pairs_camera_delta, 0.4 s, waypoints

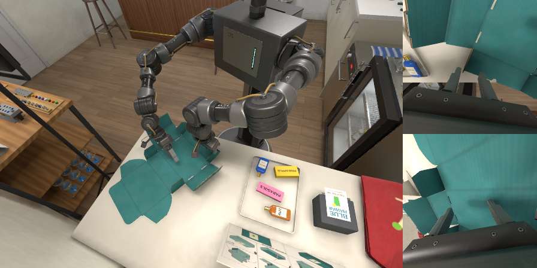R -141 117 939, 46 83 33, -46 -10 88, 79. L 43 69 872, 25 45 86, -75 -46 46, 40. Base. Camera 852, -8 -59 -80

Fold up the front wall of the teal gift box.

R: position x=+0 y=+5 z=+7 rotation rx=+0.0 ry=+0.2 rz=-0.2 grip=+1 | L: position x=-7 y=-28 z=+3 rotation rx=-7.5 ry=-11.9 rz=-8.9 | base forward=+0 left=+0 turn_left=+0.0
